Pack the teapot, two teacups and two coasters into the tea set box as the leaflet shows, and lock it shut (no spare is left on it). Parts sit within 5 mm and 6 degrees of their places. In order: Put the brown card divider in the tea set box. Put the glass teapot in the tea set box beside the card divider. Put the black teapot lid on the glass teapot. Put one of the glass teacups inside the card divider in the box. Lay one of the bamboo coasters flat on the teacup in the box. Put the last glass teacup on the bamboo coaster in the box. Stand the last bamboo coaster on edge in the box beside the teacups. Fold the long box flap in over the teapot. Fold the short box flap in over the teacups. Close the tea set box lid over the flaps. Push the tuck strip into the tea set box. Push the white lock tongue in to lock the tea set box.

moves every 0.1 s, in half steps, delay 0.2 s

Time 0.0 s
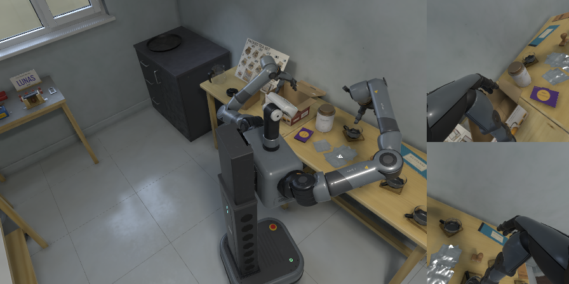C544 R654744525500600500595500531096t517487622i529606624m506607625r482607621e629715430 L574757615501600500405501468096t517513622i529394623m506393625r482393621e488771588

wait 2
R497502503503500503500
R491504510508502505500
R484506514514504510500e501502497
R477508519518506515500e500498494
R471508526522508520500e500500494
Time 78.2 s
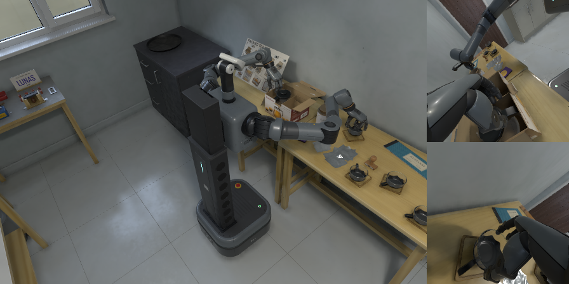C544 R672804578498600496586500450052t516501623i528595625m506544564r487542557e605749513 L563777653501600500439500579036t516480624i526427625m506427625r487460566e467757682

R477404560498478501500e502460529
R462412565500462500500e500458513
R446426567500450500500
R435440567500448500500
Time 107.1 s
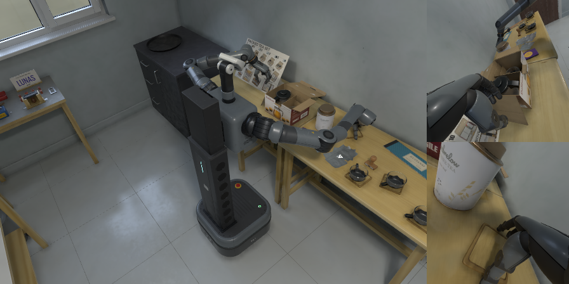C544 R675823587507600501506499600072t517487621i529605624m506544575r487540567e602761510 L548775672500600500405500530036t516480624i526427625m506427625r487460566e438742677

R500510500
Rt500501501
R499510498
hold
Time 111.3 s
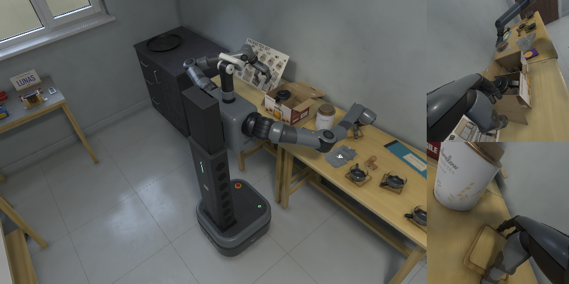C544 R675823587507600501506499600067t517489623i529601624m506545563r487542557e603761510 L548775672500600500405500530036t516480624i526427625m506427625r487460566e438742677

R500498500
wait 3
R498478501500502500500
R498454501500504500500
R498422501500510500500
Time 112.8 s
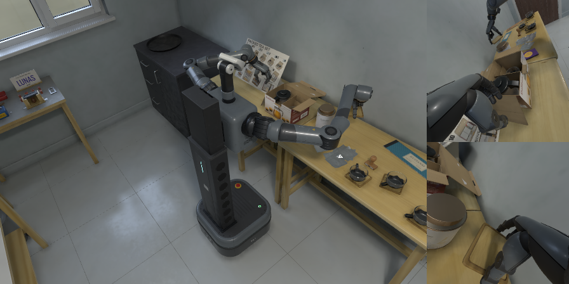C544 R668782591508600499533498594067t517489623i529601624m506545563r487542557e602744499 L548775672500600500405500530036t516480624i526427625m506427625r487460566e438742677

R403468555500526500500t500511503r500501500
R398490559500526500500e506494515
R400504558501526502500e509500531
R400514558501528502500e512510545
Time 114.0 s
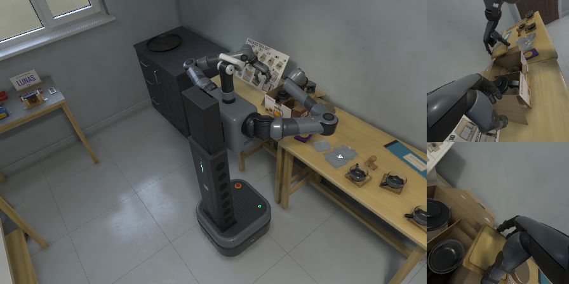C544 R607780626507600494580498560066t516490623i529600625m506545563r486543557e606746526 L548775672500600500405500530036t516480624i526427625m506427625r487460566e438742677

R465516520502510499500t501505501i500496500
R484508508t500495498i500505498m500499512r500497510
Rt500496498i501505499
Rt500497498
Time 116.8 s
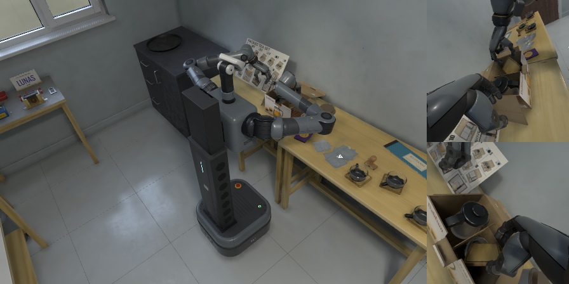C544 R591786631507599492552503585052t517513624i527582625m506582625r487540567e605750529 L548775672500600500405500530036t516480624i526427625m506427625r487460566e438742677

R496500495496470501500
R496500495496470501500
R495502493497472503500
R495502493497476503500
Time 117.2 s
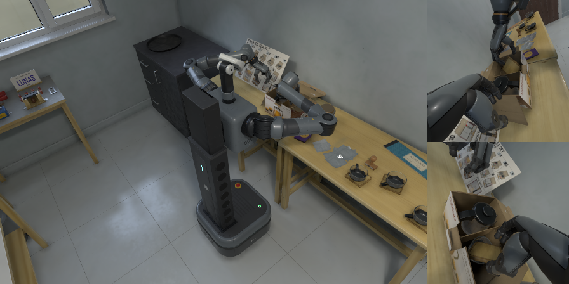C544 R590786630509599491534505594051t517513624i527581625m506581625r487540567e606748525 L548775672500600500405500530036t516480624i526427625m506427625r487460566e438742677

R497500497498482501500
R497498499500490500500
hold
hold
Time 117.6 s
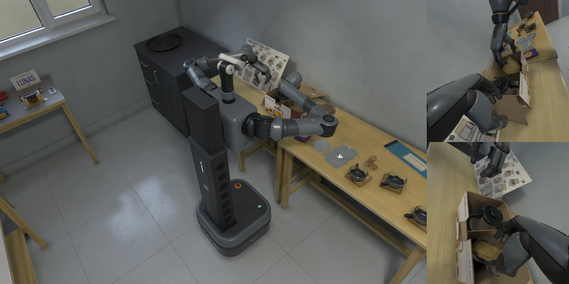C544 R589786628509599490514508599052t517513624i527581625m506581625r487540567e606748522 L548775672500600500405500530036t516480624i526427625m506427625r487460566e438742677

hold
R502516499
R500530500
R500536500498498501500
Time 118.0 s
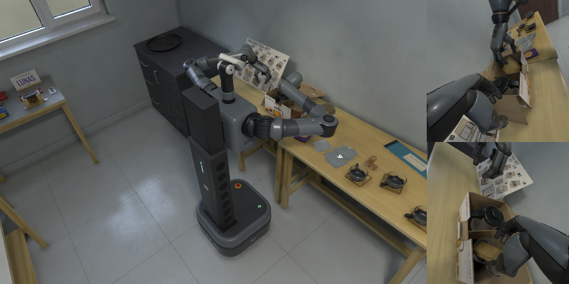C544 R589786628509599491512508599052t517513624i527581625m506581625r487540567e606748522 L548775672500600500405500530036t516480624i526427625m506427625r487460566e438742677

R500534500
R500534500
R500534500t500503500i500497500m500497500
R498530501501498497500t500505500i500495500m500495500
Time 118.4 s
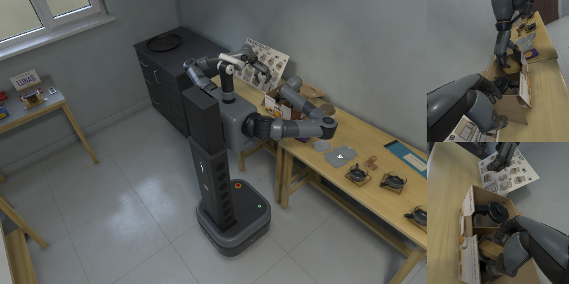C544 R589793628509599490511509599052t517513624i527581625m506581625r487540567e605751522 L548775672500600500405500530036t516480624i526427625m506427625r487460566e438742677

R499524503503496497500m500495500
R500510504504490494500t500504500i500496500m500495500
R498500507508484493500i500498500m500499500
R498496507509482490500t500506499i500496499m500497499r500501498
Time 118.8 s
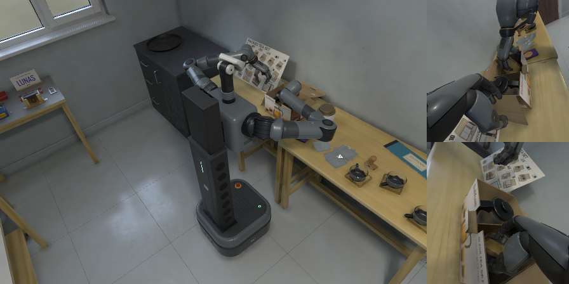C544 R589799629511599491510508599044t517517624i526577625m506577625r487540567e605754522 L548775672500600500405500530036t516480624i526427625m506427625r487460566e438742677

R498496507509482490500t500501500i500499500m500499500r500501500
R498496507507482491500t500504499i500497499m500497499r500500499
R496496508507482491500t500501500i500498500m500498500r500500501e502492493
R496494508509482490500t500507500i500496500m500495500
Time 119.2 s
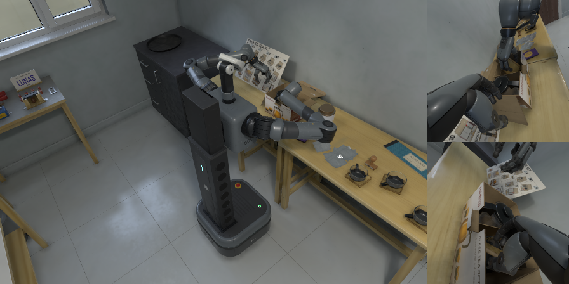C544 R589799631519598499496501600037t517520623i526573625m506574624r487541566e605755520 L548775672500600500405500530036t516480624i526427625m506427625r487460566e438742677

R498494507511484490500t500503501r500500501
R500496504511488490500t500503500i500496500m500496500
R499496503511490490500t500504500i500496500m500496500
R499496503511490490500t500505500i500496500m500496500
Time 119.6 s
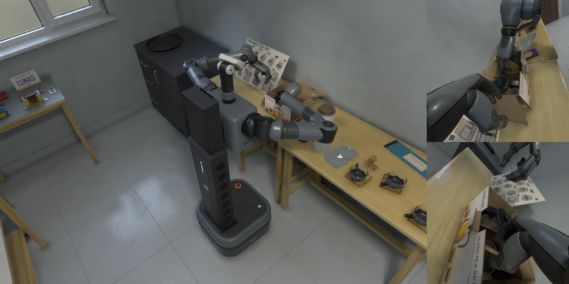C544 R589798633526596509484495599028t517525624i526570624m506569624r487541566e605754518 L548775672500600500405500530036t516480624i526427625m506427625r487460566e438742677

R497496503512490491500t499500500i500501500m500501500
R499496503512490491500t500504499i500498500m500498500r500500499
R499496503511490490500t500502500r500499500
R499498503511490490500t500504500i500496500m500496500r500500501
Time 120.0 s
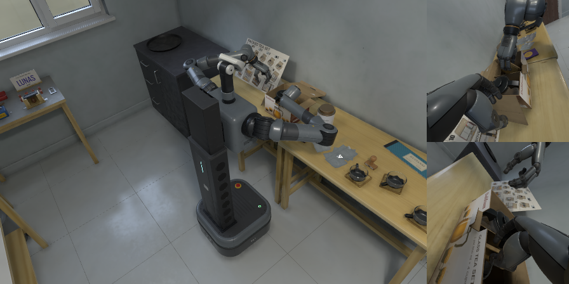C544 R588797634532593519476488596023t517528624i525567624m506566624r487540567e604756516 L548775672500600500405500530036t516480624i526427625m506427625r487460566e438742677

R498498501510492492500t500503500i500496500m500495500r500500501
R499500498505496496500t500504500i500496500
R501500497t500504500i500496500m500495500
R502500495t500504500i500496500m500495500
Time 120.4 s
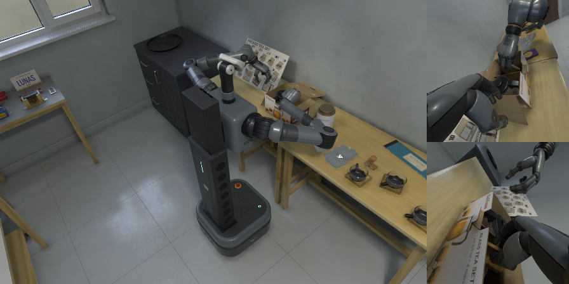C544 R588796634536589528469483593015t517531623i525563624m506562624r487540567e604758513 L548775672500600500405500530036t516480624i526427625m506427625r487460566e438742677

R502500495t500504500i500496500m500495500
Rt500504500i500495500m500495500
Rt500499500i500495500m500501500
Rt500502499i500500499m500499499
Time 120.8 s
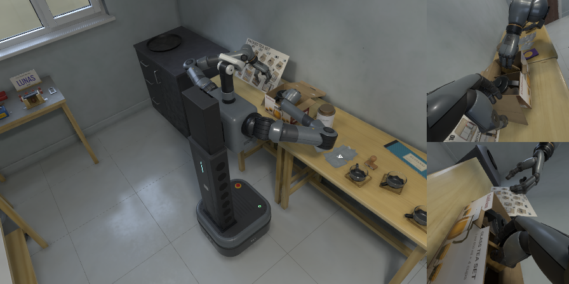C544 R589796633536589528468483593006t517535624i525558625m506557625r487540567e604758511 L548775672500600500405500530036t516480624i526427625m506427625r487460566e438742677

Rt501507498i500499499m500497499r500500498
Rt501511497i500498499m500495498r500500497
Rt501509497
Ri500496499r500500497
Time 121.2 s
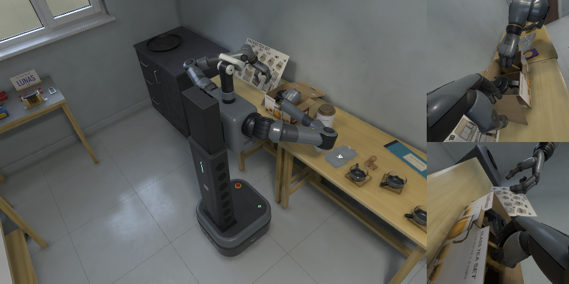C544 R589796633536589528469483593005t517536624i524557624m506556625r487540566e604758511 L548775672500600500405500530036t516480624i526427625m506427625r487460566e438742677

Rt500507498r500500497
Rr500500497
Rr500500497 Lt500503501i500495501m500504498
Lt500513502i501485502m500517487
Rr500500497 Lt500525500i502477501m500526470
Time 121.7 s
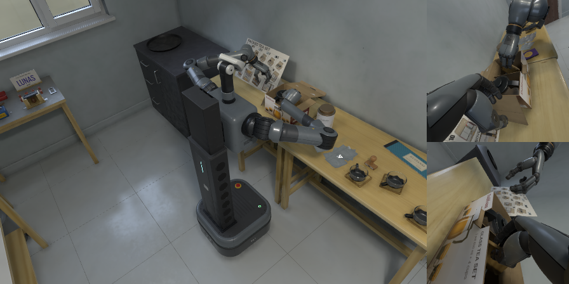C544 R589796634536589528469483593004t517536623i524557625m506556625r487540562e604758511 L548775672500600500405500530036t516480624i526427625m506427625r487460566e438742677

Lt501528498i503474498m500524461
Lt501521496m500513468
Rr500501498 Li501491497
Lt500505499m500501493
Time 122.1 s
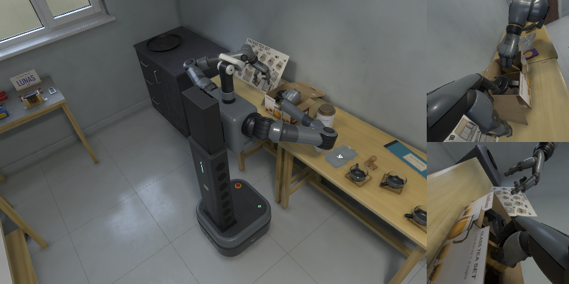C544 R589796633536589528469483593004t517536623i524557625m506556625r487540559e604758511 L548775672500600500405500530052t516497625i528408627m506449603r487460566e438742677

Lm500500495
Rr500502499 Lm500499496
hold
R500496500t501514495i499493497m500493497r500501501
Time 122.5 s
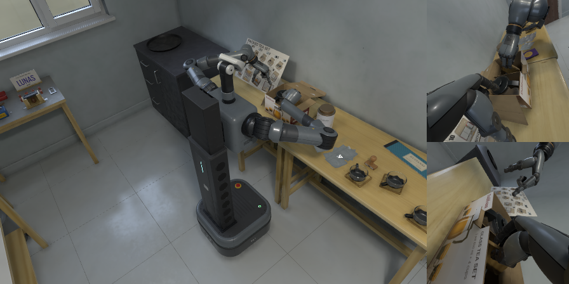C544 R589796634536589528469483593004t517536623i524557625m506556625r487541557e604758511 L548775672500600500405500530069t517513622i529399625m506457578r487460566e438742677

R499488498t502522492i499489496m500490495
R499478498t503523491m500489495r500500501
R500472500i499489496
R500462500m500489494r500500499
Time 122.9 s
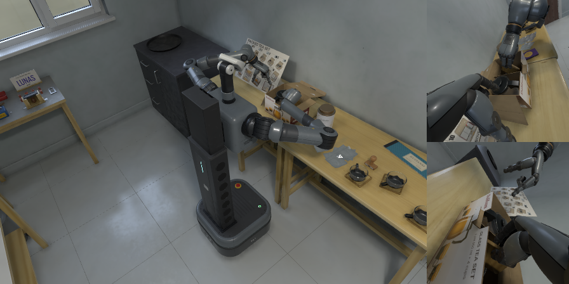C544 R589795633536589528469483593003t517537623i524557624m506556624r486543557e604757511 L548775672500600500405500530069t517513622i529399625m506456575r487460566e438742677

R500454500
R500448500
R499444498
R499438498 L503496497500498500500
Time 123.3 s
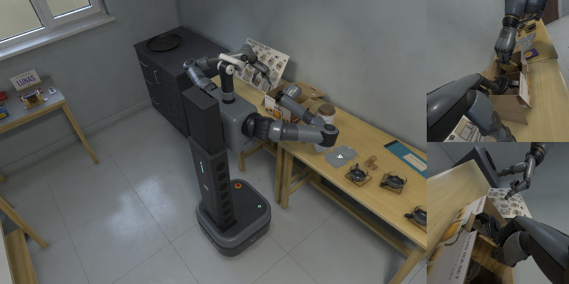C544 R589789633536589528468483593002t517537623i524557625m506555624r486543557e605753512 L548775672500600500405500530069t517513622i529399625m506456575r487460566e438742677

R500434500 L510490492497494499500
R500434500500498500500e503454501 L524482485495488498500
R502434499503498501500 L538472477492480496500
R506448498505494507500 L550462469490472497500
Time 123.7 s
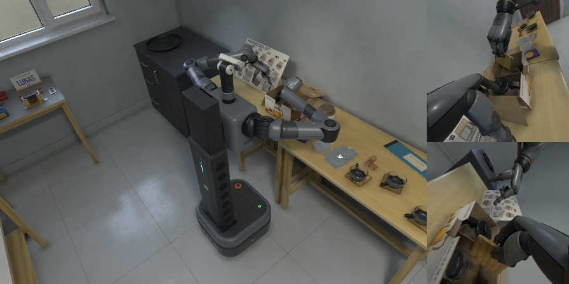C544 R589775633536589528469483593002t517537623i524557625m506555624r486543556e605746512 L549774672500600499404500528069t517513622i529399625m506456575r487460566e439743677

R511466496509490512500 L554456463488468496500
R515482494515486518500 L558456461487468494500
R519494493519482523500 L560458461487468494500
R521500492520480525500 L560462461490468495500
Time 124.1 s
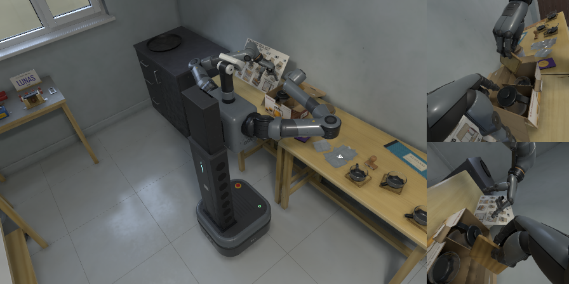C544 R589764633532589532466480592002t517537623i524557625m506555624r486543556e605739510 L557768666502600493401503512069t517513622i529399625m506456575r487460566e448745680

R521500494520480525500 L559468463490466495500
R521500494520482525500 L559476463487466494500
R519500495517482523500 L556484462487466494500
R519502495520480525500 L557492459487466494500
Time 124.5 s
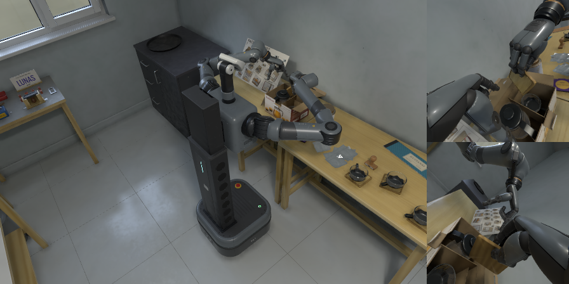C544 R593763632510587549459459581002t517537623i524557625m506555624r486543556e603741502 L572758657509598485401507485069t517513622i529399625m506456575r487460566e462747683

R519502495520480525500 L557498459487468494500
R519502495520480525500 L554502463487470494500
R519500495520480525500 L550504467490472495500
R519500495520480525500 L538504475492476496500
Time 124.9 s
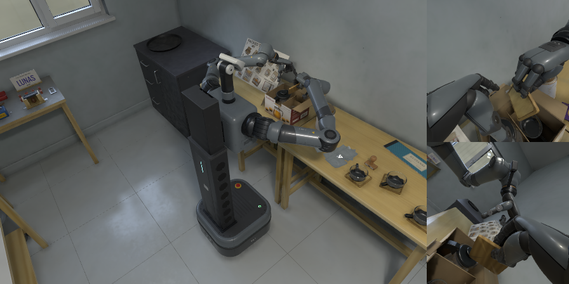C544 R597763632487579561458440568002t517537623i524557625m506555624r486543556e602752501 L585756648518596478409508460069t517513622i529399625m506456575r487460566e477749683

R519502495520480525500e490558531 L525502482495484498500
R518502496520480525500 L513500489497492497500e514496497
R518502497520480525500
R516502498519482523500e481558552
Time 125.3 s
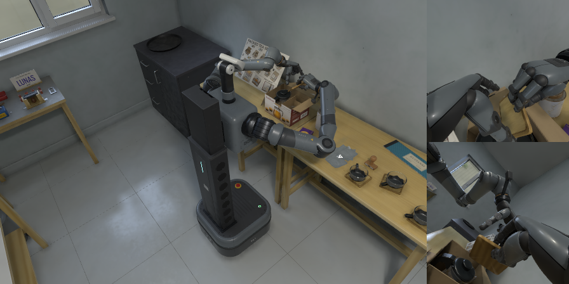C544 R600762631464564568461424552002t517537623i524557625m506555624r486543556e600767506 L594757643524594476417507444069t517513622i529399625m506456575r487460566e488750681

R516502498518482521500e478556555
R513502500514486516500e481542547
R508502499508492510500e487526533
R504502499504496505500
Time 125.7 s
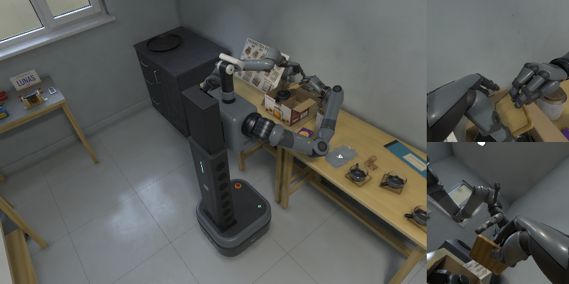C544 R603762630445546569469411535002t517537623i524557625m506555624r486543556e596779517 L595756642525594476418507443069t517513622i529398625m506456575r487460566e488750681

R502500499501498502500
hold
hold
hold
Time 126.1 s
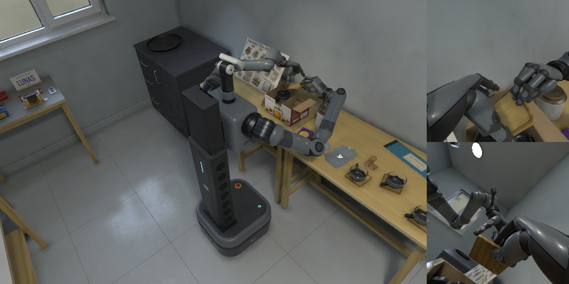C544 R604763630440540569473409530002t517537623i524557625m506555624r486543556e594782521 L595756642525594476418507443069t517513622i529398625m506456575r487460566e488750681

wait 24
R504498494t502521492i499488495
R510494486e496508501
R521490475e494512500
R530486465 L500500500
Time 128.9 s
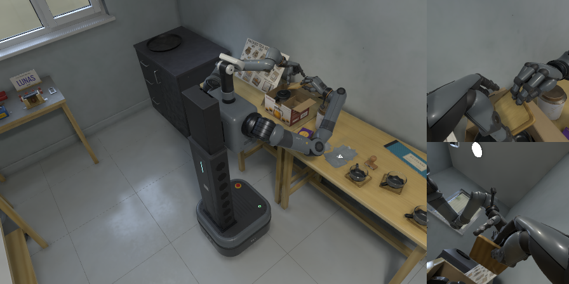C544 R605762630440541569473409530002t517537623i524557624m506555624r486543556e595782521 L595757642525594476418507444069t517513622i529398625m506456575r487460566e488750681

R537484456 L500506500503504503500
R543482450 L500514496506508504500
R545482449 L499528492511514507500
R543480450 L498540490516520509500
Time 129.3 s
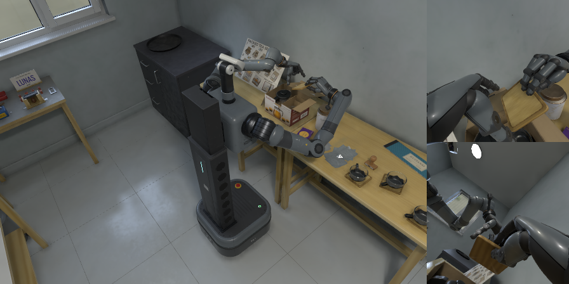C544 R610760624440541569473409530002t517537623i524556624m506555624r486543556e594783520 L595757642525594476418507444069t517513622i529398625m506456575r487460566e488750681

R538482454e504494499 L500548489519524512500
R533486462 L500552487522526513500
R524492474 L500554487522528513500
R515494484 L500554487521528511500
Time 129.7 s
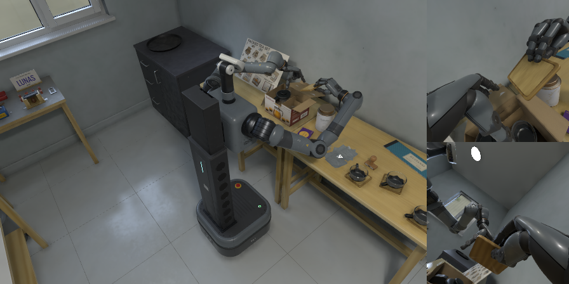C544 R620756612440541569473409530002t517537623i524556624m506555624r486543556e596780517 L594765641515598484410507457069t517513622i529398625m506456575r487460566e489751680

R505496492 L500550487521526511500
L498546488519522510500
L499532492514516508500
L500520494508510504500
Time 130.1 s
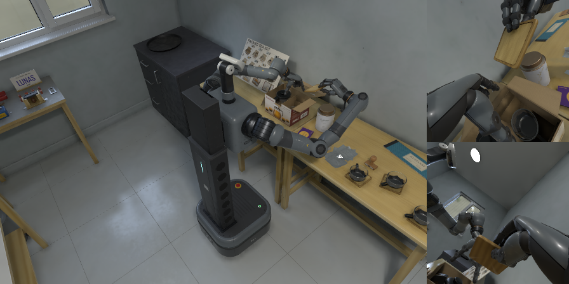C544 R624754608440541569473409530002t517537623i524556624m506555624r486543556e596779517 L594777638503600499403503477069t517513622i529398625m506456575r487460566e492752679

L499508498503506501500
hold
hold
hold
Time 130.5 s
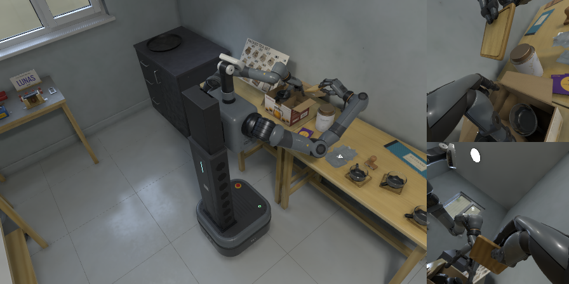C544 R624754608440541569473409530002t517537623i524556624m506555624r486543556e596779517 L594782637500600505401501486069t517513622i529398625m506456575r487460566e493753679

L499500498
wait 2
L500516500
L498534501
L498540501500498500500
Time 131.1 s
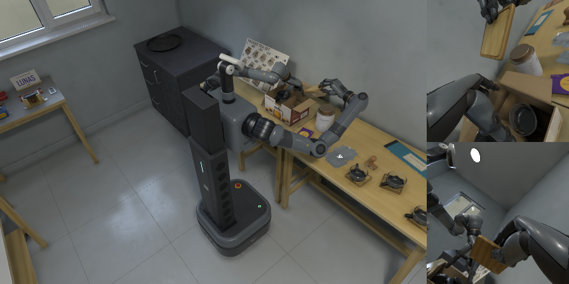C544 R624754608440541569473409530002t517537623i524556624m506555624r486543556e596779517 L594782637500600505401501486069t517513622i529398625m506456575r487460566e493753679

L498540501
L500540500
L500540500e494510500
L497540499
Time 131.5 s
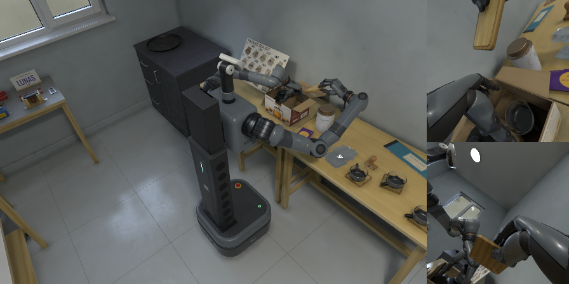C544 R624754608440541569473409530002t517537623i524556624m506555624r486543556e596779517 L594790637500600505401501485069t517513622i529398625m506456575r487460566e492757678

L498538501500498500500
L500540500
L500540500
L497542499
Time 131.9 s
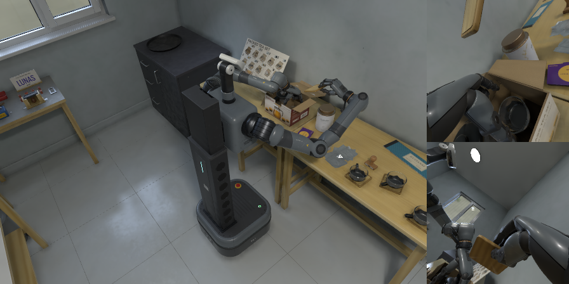C544 R624754608440541569473409530002t517537623i524556624m506555624r486543556e596779517 L593798637500600505401500485069t517513622i529398625m506456575r487460566e491760678

L497542499
L498538501
L500532500
L500518500
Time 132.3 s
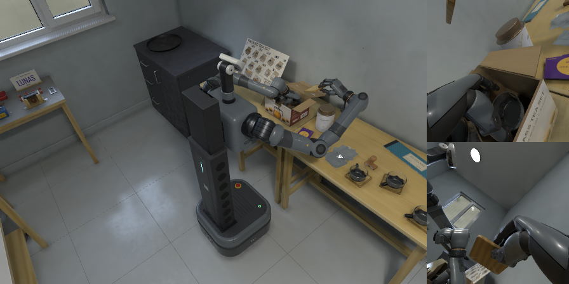C544 R624754608440541569473409530002t517537623i524556624m506555624r486543556e596779517 L593808637500600505401500484069t517513622i529398625m506456575r487460566e490764677

hold
hold
Lt500491502i500501500
Lt500485502i499506500
Lt500483501i499510500
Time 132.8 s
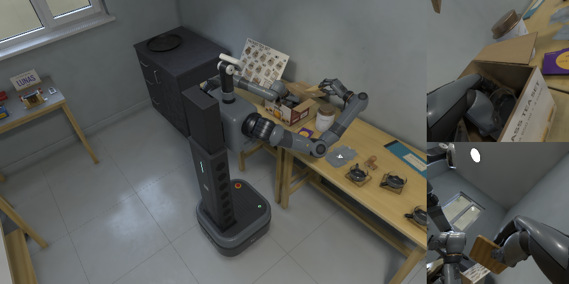C544 R624754608440541569473409530002t517537623i524556624m506555624r486543556e596779517 L593812637500600505401500484069t517513622i529398625m506456575r487460566e490766676

Lt500488500i499509499
Lt500499500i500499500
Lt501495502i500505503m500500498r500499498
Lt501489502i499513503m500500497r500500497
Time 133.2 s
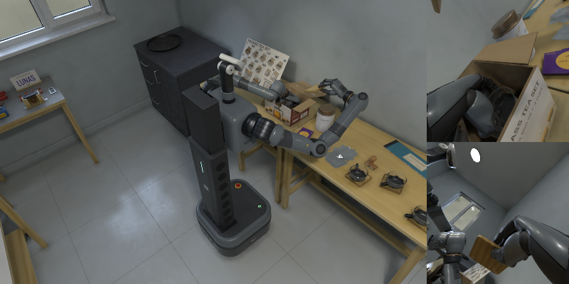C544 R624754608440541569473409530002t517537623i524556624m506555624r486543556e596779517 L593812637500600505401500484053t517500623i528404625m506456575r487460566e490766676

Lt501486501i499516502
Lm500500497r500500497
Lt501485501m500500497r500500497
Lm500500497
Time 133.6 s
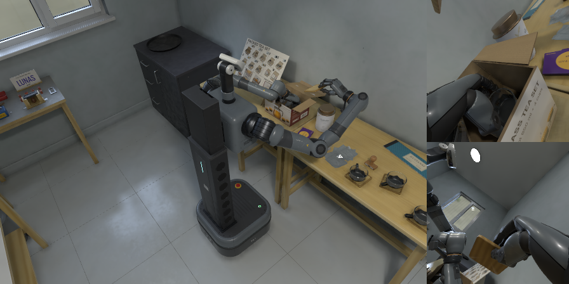C544 R624754608440541569473409530002t517537623i524556624m506555624r486543556e596779517 L593812637500600505401500484053t516500624i528405626m506456572r487460564e490766676

Lm500500497r500500497
hold
Lm500500497r500499497
hold
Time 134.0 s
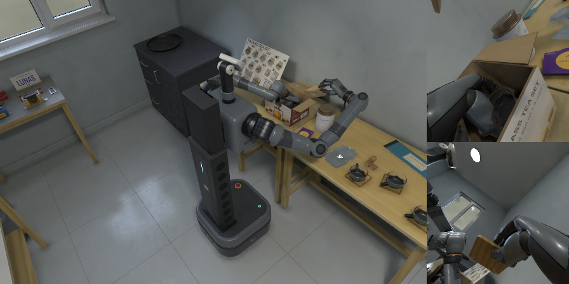C544 R624754608440541569473409530002t517537623i524556624m506555624r486543556e596779517 L593812637500600505401500484053t516500624i528405626m506456568r487460560e490766676

Lt502485501m500500497
L501496497m500500497r500499499
L501494497500502500500
L502496495500504500500
